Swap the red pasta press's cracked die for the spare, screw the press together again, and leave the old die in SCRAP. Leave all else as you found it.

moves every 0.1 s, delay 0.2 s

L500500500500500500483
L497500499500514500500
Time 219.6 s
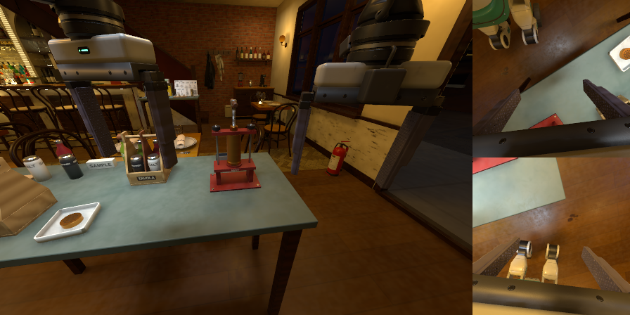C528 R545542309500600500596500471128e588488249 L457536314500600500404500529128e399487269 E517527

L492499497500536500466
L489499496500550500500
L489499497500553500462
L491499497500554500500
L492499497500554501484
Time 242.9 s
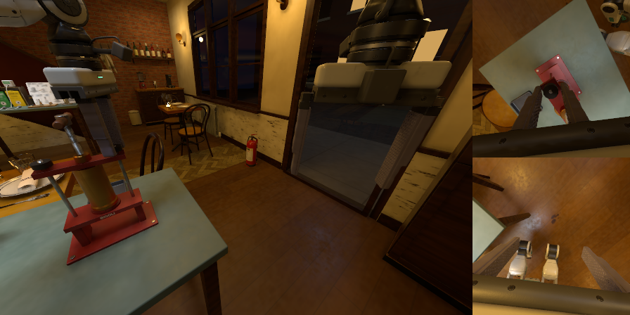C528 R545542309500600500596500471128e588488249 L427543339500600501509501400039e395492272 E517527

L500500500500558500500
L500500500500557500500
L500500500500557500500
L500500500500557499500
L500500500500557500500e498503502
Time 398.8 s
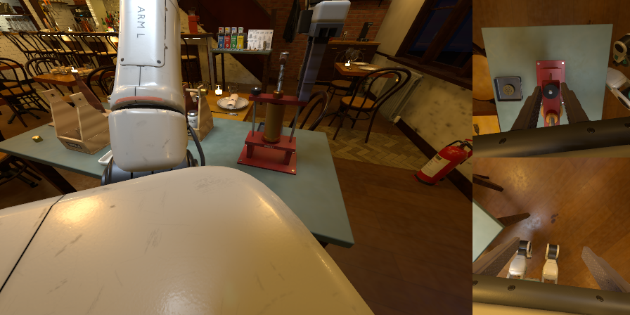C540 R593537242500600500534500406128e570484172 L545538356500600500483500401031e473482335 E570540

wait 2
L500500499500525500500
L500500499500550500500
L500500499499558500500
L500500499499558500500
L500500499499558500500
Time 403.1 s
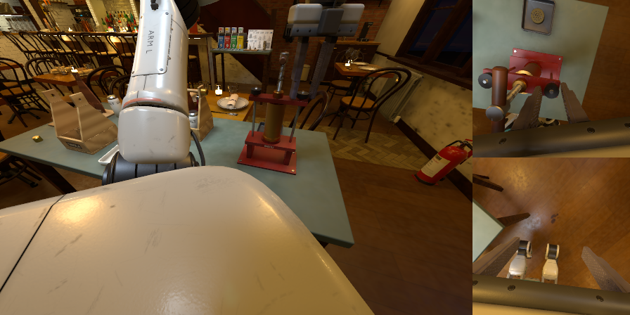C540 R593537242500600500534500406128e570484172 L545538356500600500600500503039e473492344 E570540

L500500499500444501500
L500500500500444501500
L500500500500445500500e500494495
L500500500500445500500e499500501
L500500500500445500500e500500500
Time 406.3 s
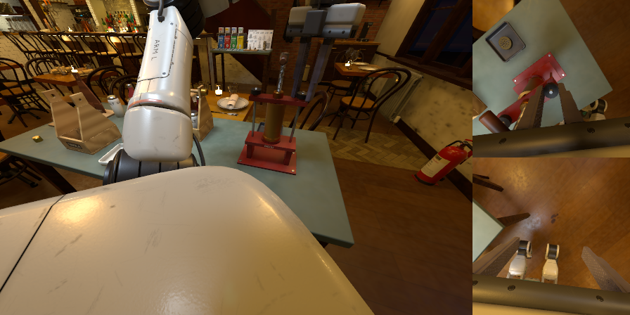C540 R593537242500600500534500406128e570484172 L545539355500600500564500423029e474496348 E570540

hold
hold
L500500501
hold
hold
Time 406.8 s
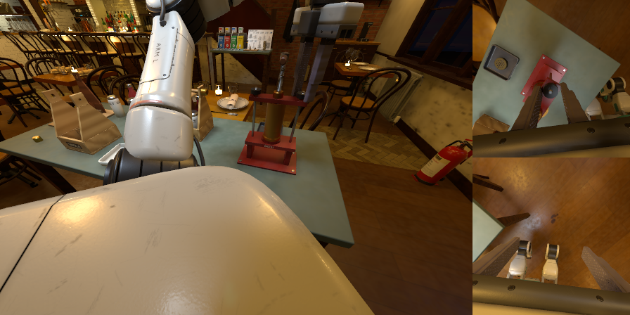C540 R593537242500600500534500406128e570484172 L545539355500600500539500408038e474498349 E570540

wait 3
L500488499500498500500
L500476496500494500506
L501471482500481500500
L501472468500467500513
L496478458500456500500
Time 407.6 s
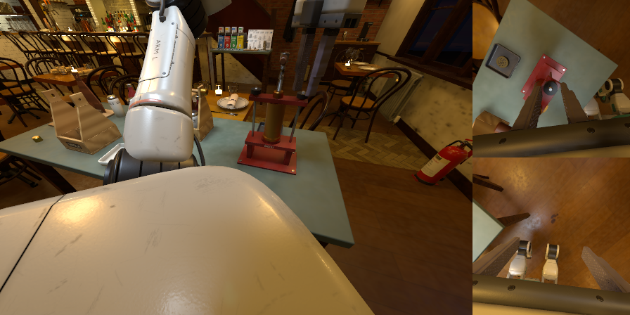C540 R593537242500600500534500406128e570484172 L545534355500600500543500410038e476495347 E570540

L490488453500450500507e486479480
L483497453500450500500e479482481
L479503456499455501500e476487484
L482505467499467500500
L487505479499480500500
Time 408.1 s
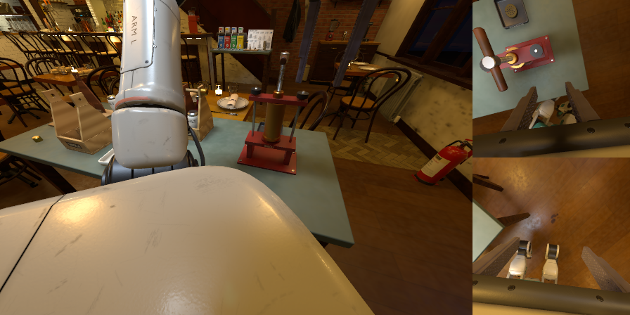C540 R593537242500600500534500406128e570484172 L541524332500600501595500468058e470484337 E570540

L493503489499491501500
L498501497499498501503
hold
hold
hold
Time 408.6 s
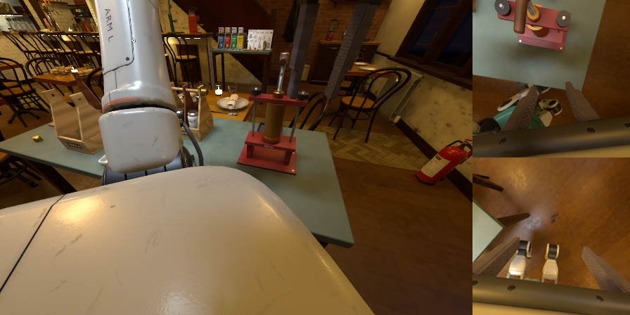C540 R593538242500600500534500406128e570484172 L535526322500600500600500503058e464482333 E570540

hold
hold
hold
hold
hold
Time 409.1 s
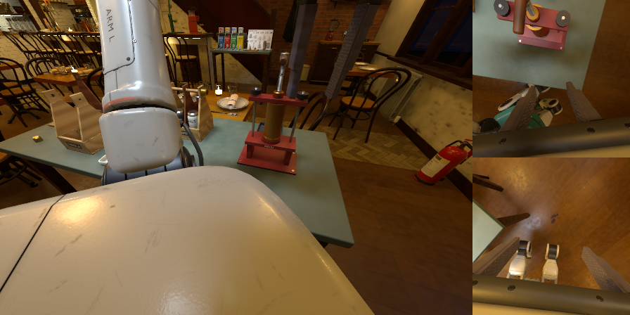C540 R593538242500600500534500406128e570484172 L535526322500600500600500502061e464482333 E570540

hold
hold
hold
hold
hold
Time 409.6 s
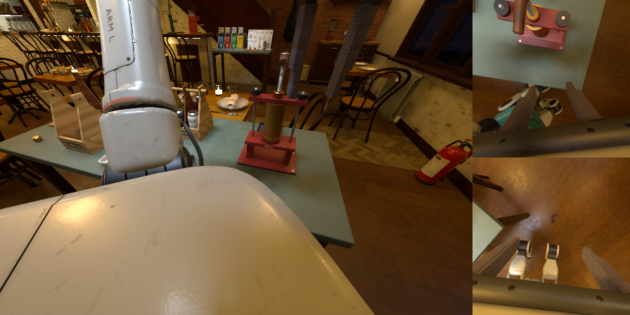C540 R593538242500600500534500406128e570484172 L535526322500600500600500502061e464482333 E570540

done
